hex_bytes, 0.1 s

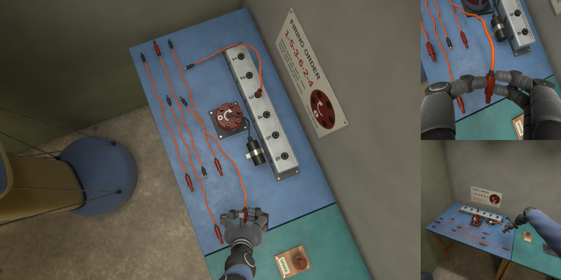R 119 952 -78, 17 89 43, 98 -17 -5, 10, tips 0 -18 158, 15 15 159, -15 15 159. Base. Camera 1121, 0 98 18, 100 0 0

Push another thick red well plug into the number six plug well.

89585482778C89786FFFF800800800800800800800800800800800800
